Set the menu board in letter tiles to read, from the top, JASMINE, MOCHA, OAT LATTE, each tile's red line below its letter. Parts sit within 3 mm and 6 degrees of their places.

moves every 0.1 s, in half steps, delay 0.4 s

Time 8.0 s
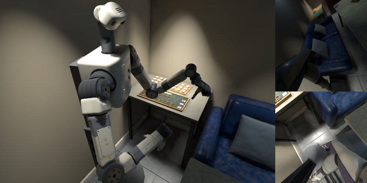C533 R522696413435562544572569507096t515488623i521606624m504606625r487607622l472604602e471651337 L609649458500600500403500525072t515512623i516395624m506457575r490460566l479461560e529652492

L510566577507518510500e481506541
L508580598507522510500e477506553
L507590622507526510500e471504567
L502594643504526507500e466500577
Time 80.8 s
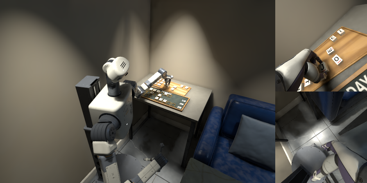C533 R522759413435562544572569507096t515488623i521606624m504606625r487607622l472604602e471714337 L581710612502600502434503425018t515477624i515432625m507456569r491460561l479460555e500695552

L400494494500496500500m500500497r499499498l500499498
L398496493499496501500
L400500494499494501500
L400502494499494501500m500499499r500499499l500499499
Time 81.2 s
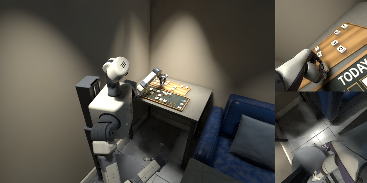C533 R522758413435562544572569507096t515488623i521606624m504606625r487607622l472604602e471713337 L564707611502600502437503422018t515477624i515432625m507456565r491460558l479460553e488700550

L405506494500494500500
L414508494500496500500
L429514496499496501500r500498499
L448520498499496501500
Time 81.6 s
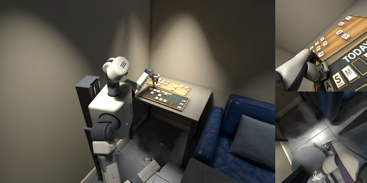C533 R522759413435562544572569507096t515488623i521606624m504606625r487607622l472604602e471714337 L543707609502600502440502420019t515477624i515432625m507456563r490459557l478459551e477705544

L472526500499496501500
L492526500500496500500
L500518500
hold
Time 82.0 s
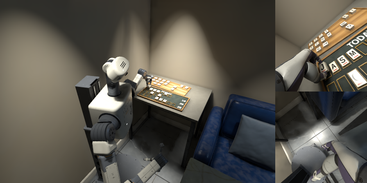C533 R522758413435562544572569507096t515488623i521606624m504606625r487607622l472604602e471713337 L528710608502600502443502418019t515477624i515432625m507455563r490457556l478458551e468708537

hold
hold
hold
L501508499
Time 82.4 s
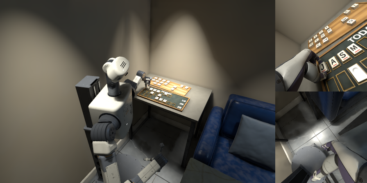C533 R522759413435562544572569507096t515488623i521606624m504606625r487607622l472604602e471714337 L527713608502600502444502417019t515477624i515432625m507455563r490457556l478458551e467709535

L503514500501500501500t500489498i501511498
L501516501t500496499i500504499
L499510501t500501500i500499500
L500506500t500503500i500497500
L500498500t500505500i500495500
L500482500501502501500
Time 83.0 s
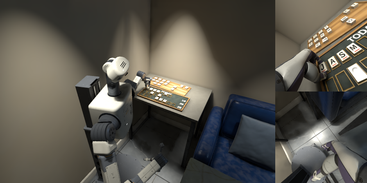C533 R522758413435562544572569507096t515488623i521606624m504606625r487607622l472604602e471714337 L528715608501600502444502417019t515478624i515431625m507455563r490457556l478458551e467710534

L503464503504502501500t500498500i500501500m500501503r500501502l500501501
L512460516506502503500i500502500m500501507r500504504l500502505
L528468532506502503500m500502507r500501505l500501504
L544480554506504506500m500500506r500501503l501502504
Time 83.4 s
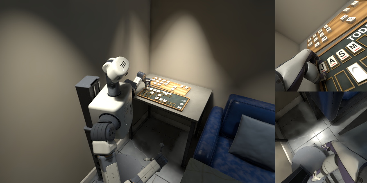C533 R522758413435562544572569507096t515488623i521606624m504606625r487607622l472604602e471714337 L528716608501600502444502417024t515480624i515428625m507455563r490457556l478458551e467710534

L557486570507504504500m500500505r500499504l501501504
L567490583507504504500m500500502l501501504
L572494589508502503500m499500502r500499503
L575498592508502503500r500500502l500500502
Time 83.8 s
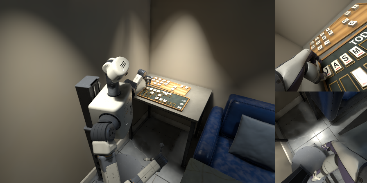C533 R522758413435562544572569507096t515488623i521606624m504606625r487607622l472604602e471714337 L531709612499600506442504418021t515479624i515428625m507457570r490459560l478460555e471705542

L575502592508504503500
L576504593507504504500m500500501
L576506590508504503500r500501501
L572508586508502503500
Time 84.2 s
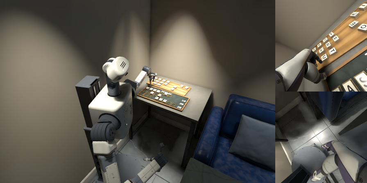C533 R522758413435562544572569507096t515488623i521606624m504606625r487607622l472604602e471714337 L544707629496599510440506420021t515479624i515428625m506457573r490458564l479461559e483695553

L567512580508504503500
L553518563508504503500
L537524547508502503500
L519528526507502502500
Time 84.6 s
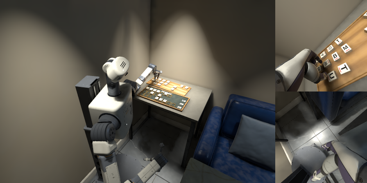C533 R522758413435562544572569507096t515488623i521606624m504606625r487607622l472604602e471714337 L559708648493599514438507422021t515479624i515428625m506457574r490459565l479461560e498680563

L508524511506502500500
L501518501
L500508500503500500500
hold
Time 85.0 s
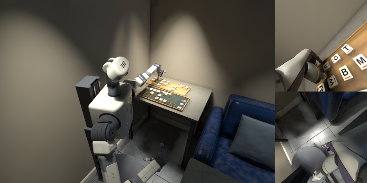C533 R522759413435562544572569507096t515488623i521606624m504606625r487607622l472604602e471713337 L568712660490598519437508423021t515479624i515428625m506457574r490460566l479461560e511666565

hold
hold
L501512501
L501522501t500495500i500505500
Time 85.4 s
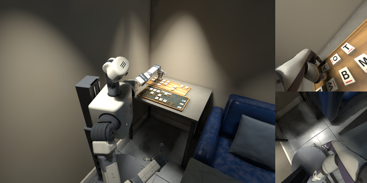C533 R522758413435562544572569507096t515488623i521606624m504606625r487607622l472604602e471713337 L568714661490597521436510424021t515479624i515428625m506457574r490460566l479461560e511668565

L499522501t500490500
L500512500t500496500i500505500
L500506500t500496500i500505500
Lt501499499i501504499
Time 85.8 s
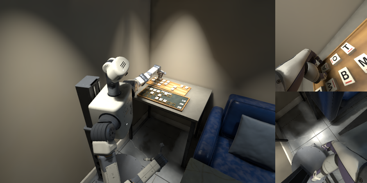C533 R522758413435562544572569507096t515488623i521606624m504606625r487607622l472604602e471714337 L568716661490597521436510424020t515478624i515429625m506457574r490460566l479461560e512668564

Lt501492498i501509498m500499498r500500498l500500498
L500498500500502500500t502487497i502513496m500500497r500500497l501500497
L499478501500510500500i502513496m500500497
L497458497500520500500t501486496i502514496m500500497r500500497l501499497
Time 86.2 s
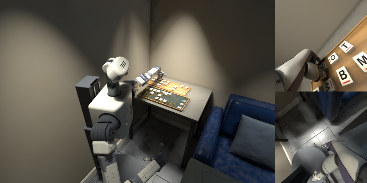C533 R522758413435562544572569507096t515488623i521606624m504606625r487607622l472604602e471713337 L568718661491597521436510424013t515473624i515432626m506457574r490460566l479461560e512668564

L490454481500530500500t501486496m500500497r500500497
L479468462500534500500m500500497l500500498
L464484443500536500500m500500497r500500497l500500498e415566493
L454488427500538500500
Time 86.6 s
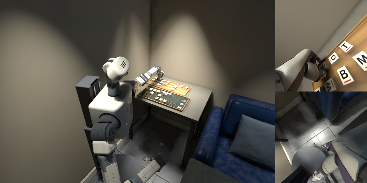C533 R522759413435562544572570507096t515488623i521606624m504606625r487607622l472604602e471714337 L568716661491597522433510427012t515472624i516434625m506457571r490460563l479461557e512668565

L445490414500538500500m500500497r499499497l500499498
L441490407497538500500
L439492403497536500500m500500497l500499498
L442496403499538501500
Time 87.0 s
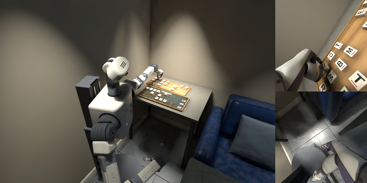C533 R522758413435562544572569507096t515488623i521606624m504606625r487607622l472604602e471713337 L563709650497597524416511447011t515472624i516434625m506456567r491460559l479460554e495679564

L443498402499538501500m500499498r500499499l500499499
L443500402497538500500
L443500402497538500500
L443502402497538500500m500499500r500499499
